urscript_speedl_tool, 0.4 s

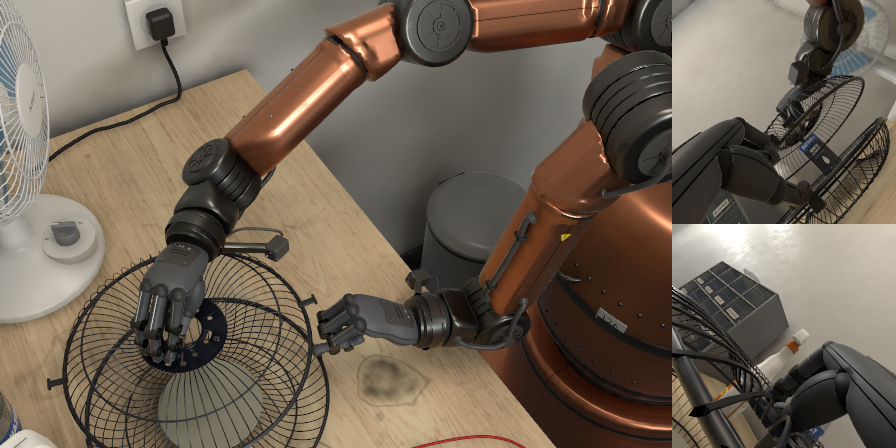R -172 711 435, -19 65 -73, -17 -76 -63, 4, tips 13 21 105, 15 36 103, 4 39 104, -10 36 101. L -26 776 491, -85 47 -23, 45 88 12, 4, tips 13 -18 104, 17 -35 53, 4 -34 54, -9 -31 49. Camera 843, 0 76 65, 100 0 0

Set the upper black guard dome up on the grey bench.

speedl(in_tool([-0.022, -0.068, -0.096, 0.00, -0.07, 0.06]), a=5) # right
rq_move(255) # right
set_thumb([0.000, 0.000, 0.000]) # right
set_index([0.000, 0.000, 0.000]) # right
set_middle([0.000, 0.000, 0.000]) # right
set_ring([0.000, 0.000, 0.000]) # right
speedl(in_tool([-0.033, 0.001, -0.075, -0.20, 0.15, 0.10]), a=5) # left
rq_move(236) # left
set_thumb([0.000, 0.000, 0.000]) # left
set_index([0.000, 0.000, 0.000]) # left
set_middle([0.000, 0.000, 0.000]) # left
set_ring([0.000, 0.000, 0.000]) # left
